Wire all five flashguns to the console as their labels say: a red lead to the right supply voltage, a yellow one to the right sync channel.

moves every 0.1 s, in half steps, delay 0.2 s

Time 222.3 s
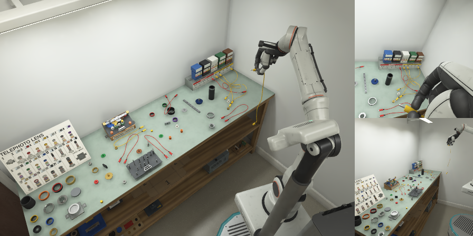C545 R592679505478598502507500600000t525554655i526580656m510564589r485561579l469559572e611664378

hold
hold
hold
hold
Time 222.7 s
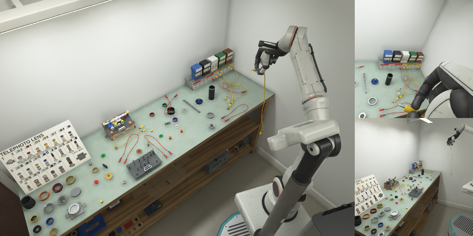C545 R592679505478598502507500600000t525554655i526580656m510564589r485561579l469559572e611664378

hold
hold
hold
hold
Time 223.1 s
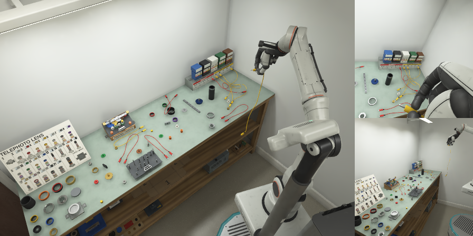C545 R592679505478598502507500600000t525554655i526580656m510564589r485561579l469559572e611664378

hold
hold
hold
hold
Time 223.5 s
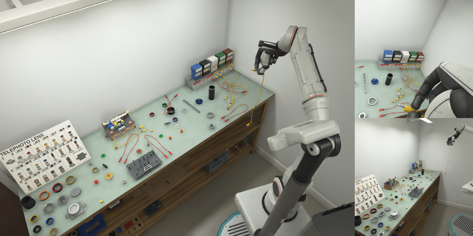C545 R592679505478598502507500600000t525554655i526580656m510564589r485561579l469559572e611664378

hold
hold
hold
hold
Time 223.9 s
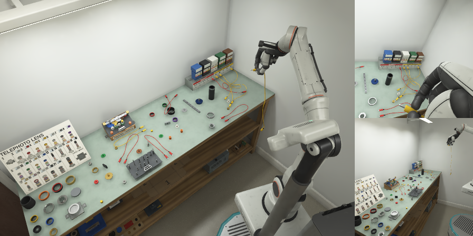C545 R592679505478598502507500600000t525554655i526580656m510564589r485561579l469559572e611664378

hold
hold
hold
hold
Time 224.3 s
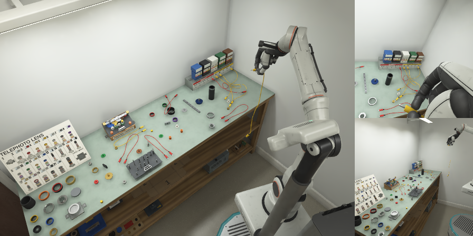C545 R592679505478598502507500600000t525554655i526580656m510564589r485561579l469559572e611664378

hold
hold
hold
hold
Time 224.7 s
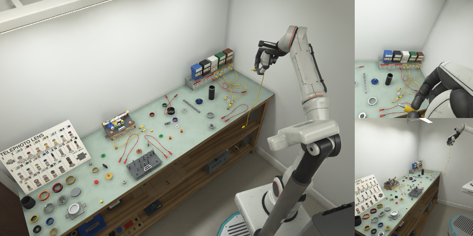C545 R592679505478598502507500600000t525554655i526580656m510564589r485561579l469559572e611664378

hold
hold
hold
hold
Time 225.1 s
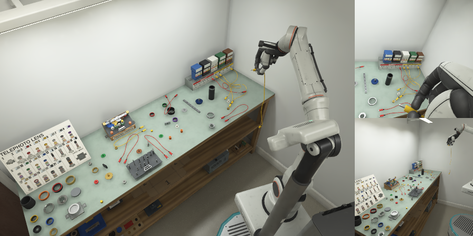C545 R592679505478598502507500600000t525554655i526580656m510564589r485561579l469559572e611664378

hold
hold
hold
hold
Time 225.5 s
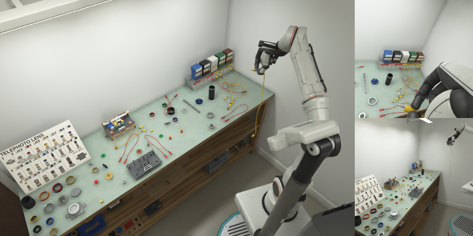C545 R592679505478598502507500600000t525554655i526580656m510564589r485561579l469559572e611664378

hold
hold
hold
hold
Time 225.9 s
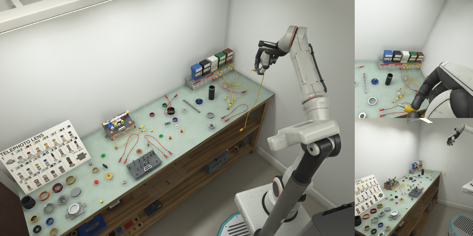C545 R592679505478598502507500600000t525554655i526580656m510564589r485561579l469559572e611664378

hold
hold
hold
hold
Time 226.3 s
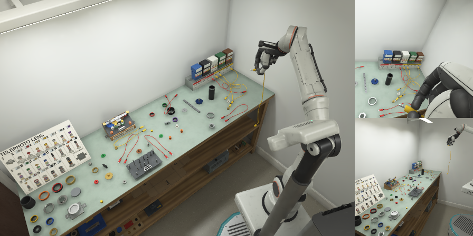C545 R592679505478598502507500600000t525554655i526580656m510564589r485561579l469559572e611664378

hold
hold
hold
hold
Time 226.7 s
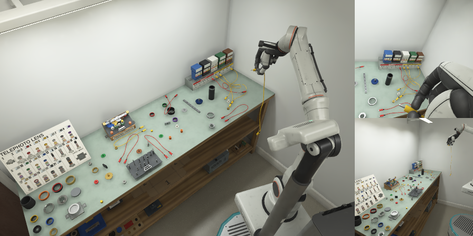C545 R592679505478598502507500600000t525554655i526580656m510564589r485561579l469559572e611664378

hold
hold
hold
hold
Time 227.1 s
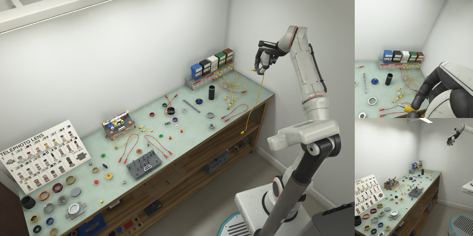C545 R592679505478598502507500600000t525554655i526580656m510564589r485561579l469559572e611664378

hold
hold
hold
hold
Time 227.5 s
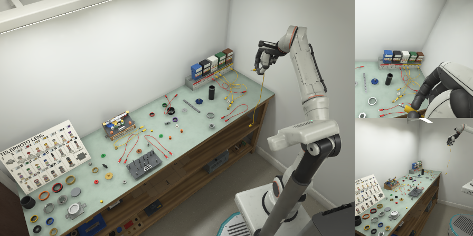C545 R592679505478598502507500600000t525554655i526580656m510564589r485561579l469559572e611664378

hold
hold
hold
hold
